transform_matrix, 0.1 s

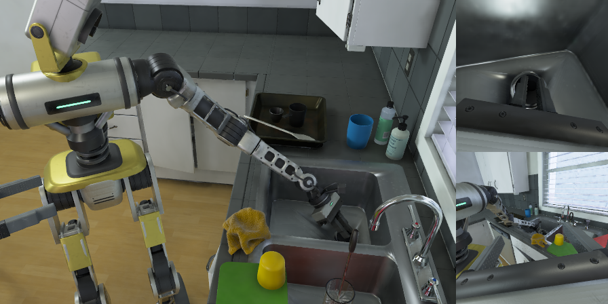R 366 -80 507, -22 97 -7, 96 23 16, 110. L 319 693 28, 64 42 -65, 54 -84 0, 17. Camera 952 52 965, -75 29 -60, 37 93 -2
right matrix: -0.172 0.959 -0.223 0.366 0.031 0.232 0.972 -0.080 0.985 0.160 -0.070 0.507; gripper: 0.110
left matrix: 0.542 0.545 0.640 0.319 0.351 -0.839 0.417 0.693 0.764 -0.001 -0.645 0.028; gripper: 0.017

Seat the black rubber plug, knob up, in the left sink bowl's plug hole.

left matrix: 0.541 0.545 0.641 0.319 0.351 -0.838 0.417 0.693 0.765 -0.001 -0.645 0.029; gripper: 0.000
